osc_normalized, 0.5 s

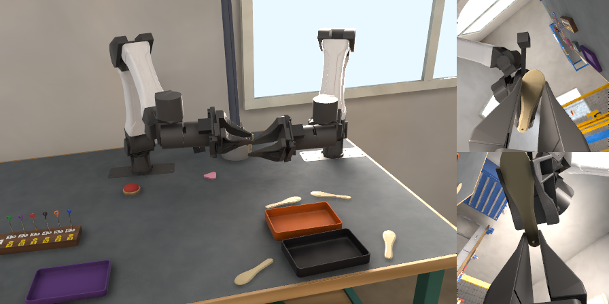R 349 -8 1021, 1 100 -1, -72 2 70, 14. L 302 8 972, 0 -100 -1, 72 0 -69, 26. Camera 1249 -126 1405, -91 7 -42, 10 99 -4

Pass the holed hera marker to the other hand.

[-0.002, -0.046, -0.011, 0.000, 0.003, -0.017, -0.02, 0.005, 0.000, -0.005, 0.034, -0.026, -0.016, 0.58]
